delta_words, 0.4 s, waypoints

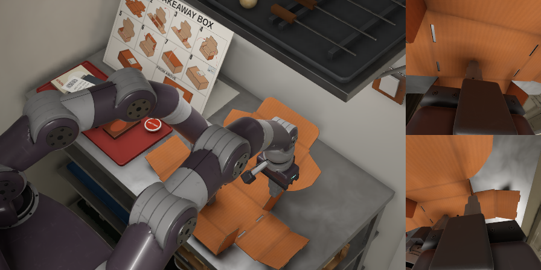R 178 1220 892, 5 100 5, 70 0 -71, 0. L 14 1296 920, 6 99 -11, 70 -12 -71, 0. Base. Camera 1311, 0 75 66, 100 0 0

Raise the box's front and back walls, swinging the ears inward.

R left 4 down 9 near 4 tipaway 0 L left 1 up 7 tipleft 1 B500500500
